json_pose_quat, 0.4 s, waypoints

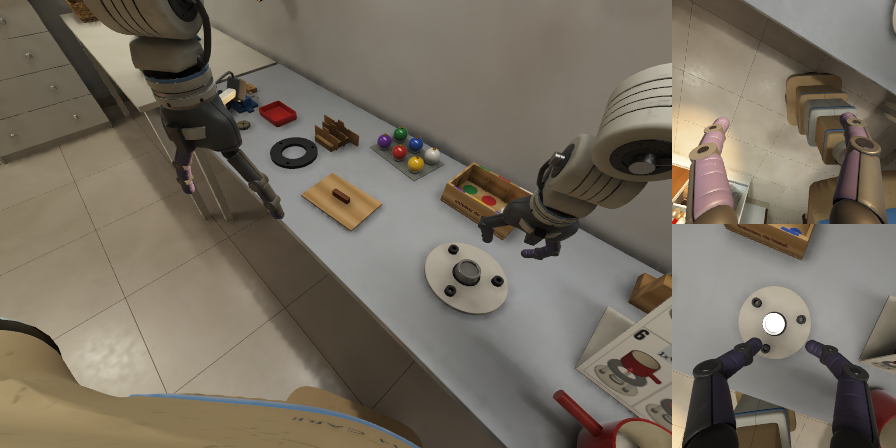R 481 -171 962, 29 -5 -96, -18 -98 -1, 51, tips 0 -34 146, 0 33 147. L 312 267 1099, 0 0 -100, 0 -100 0, 126, tips 0 75 146, 0 -74 147. Base. Camera 93 27 1389, 60 21 -77, 34 -94 0
{"right": {"position": [0.481, -0.171, 0.962], "rotation": [0.010, 0.985, -0.089, 0.147], "gripper": 0.051, "thumb": [0.000, -0.034, 0.146], "index": [0.000, 0.033, 0.147]}, "left": {"position": [0.312, 0.267, 1.099], "rotation": [0.001, 1.000, 0.000, -0.002], "gripper": 0.126, "thumb": [0.000, 0.075, 0.146], "index": [0.000, -0.074, 0.147]}, "base": [0.000, 0.000, 0.000]}

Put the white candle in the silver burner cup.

{"right": {"position": [0.434, -0.209, 1.043], "rotation": [0.012, 0.985, -0.089, 0.147], "gripper": 0.054, "thumb": [0.000, -0.035, 0.146], "index": [0.000, 0.034, 0.147]}, "left": {"rotation": [0.001, 1.000, 0.000, -0.001]}, "base": [0.000, 0.000, 0.001]}
